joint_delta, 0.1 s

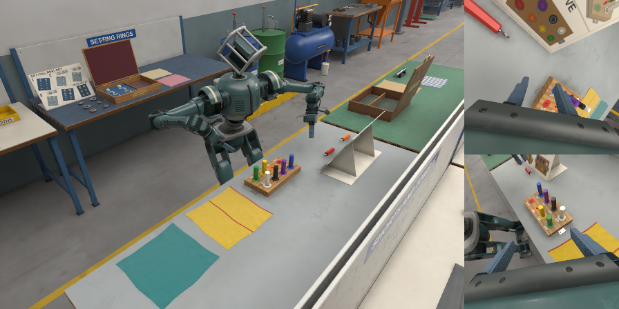R joints 75 86 -59 104 133 -83 -58, 393 -321 1099, 11 70 -71, 98 -17 -2, 110. L joints 61 66 -57 126 75 -76 94, 436 216 980, 38 -28 -88, 52 -72 45, 51. Torso joints 387. Base. Camera 1521 -1003 1889, -71 45 -54, 55 84 -3

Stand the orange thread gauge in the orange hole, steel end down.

R500500500500500500500500 L475562521460580525472500 B500500500
